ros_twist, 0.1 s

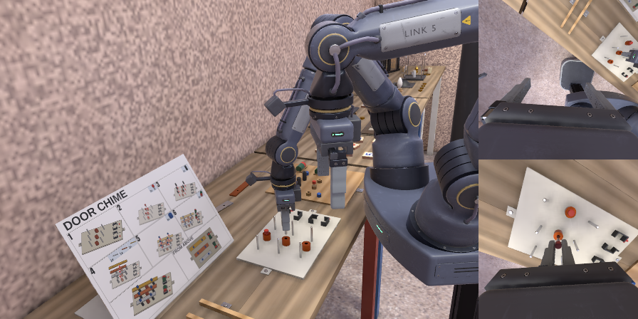R 405 -42 67, 0 0 -100, 1 -100 0, 12. L 350 304 359, 0 0 -100, 0 -100 0, 110. Base. Camera 464 883 651, 5 -92 -38, -100 -2 -9

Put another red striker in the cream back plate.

right_twist: {linear: {x: 0.005, y: 0.002, z: -0.029}, angular: {x: 0.00, y: 0.00, z: 0.00}}
right_gripper: {position: 0.000}
left_twist: {linear: {x: 0.000, y: 0.000, z: 0.000}, angular: {x: 0.00, y: 0.00, z: 0.00}}
left_gripper: {position: 0.110}
cmd_vel: {linear: {x: 0.000, y: 0.000}, angular: {z: 0.00}}
